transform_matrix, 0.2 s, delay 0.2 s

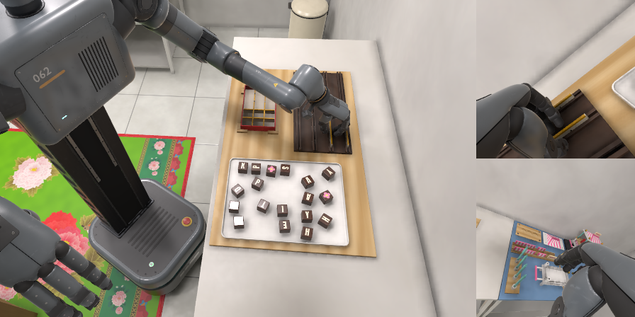R 461 -258 455, 1 -1 -100, 100 0 1, 96, tips 17 -13 122, 29 106 123, 6 107 125, -18 107 121. L 572 475 40, -1 1 -100, -86 -51 0, 17, tips 17 -30 123, 25 -63 125, 6 -64 125, -13 -40 67. Camera 731 -229 890, -34 44 -83, 82 57 -3
right matrix: -0.003 1.000 0.006 0.461 1.000 0.003 -0.007 -0.258 -0.007 0.006 -1.000 0.455; gripper: 0.096; thumb: 0.017 -0.013 0.122; index: 0.029 0.106 0.123; middle: 0.006 0.107 0.125; ring: -0.018 0.107 0.121
left matrix: 0.506 -0.863 -0.009 0.572 -0.862 -0.506 0.009 0.475 -0.012 0.003 -1.000 0.040; gripper: 0.017; thumb: 0.017 -0.030 0.123; index: 0.025 -0.063 0.125; middle: 0.006 -0.064 0.125; ring: -0.013 -0.040 0.067

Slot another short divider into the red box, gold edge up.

right matrix: 0.002 1.000 0.006 0.461 1.000 -0.002 -0.004 -0.259 -0.004 0.006 -1.000 0.455
left matrix: 0.506 -0.863 -0.007 0.572 -0.863 -0.506 0.009 0.474 -0.012 0.002 -1.000 0.040; gripper: 0.010; thumb: 0.017 -0.033 0.124; index: 0.025 -0.058 0.125; middle: 0.006 -0.059 0.125; ring: -0.013 -0.040 0.066
